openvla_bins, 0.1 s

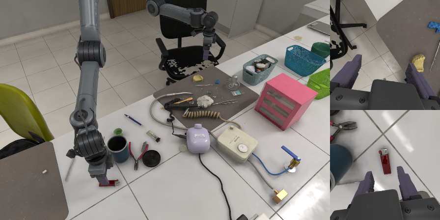R -223 240 775, 0 68 74, 7 73 -68, 50. L 250 -349 1277, 1 68 73, -14 73 -67, 94. Base. Camera 1593, -1 -68 -73

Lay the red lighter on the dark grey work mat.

128 131 131 128 128 128 135 128 131 131 128 128 128 255 128 128 128
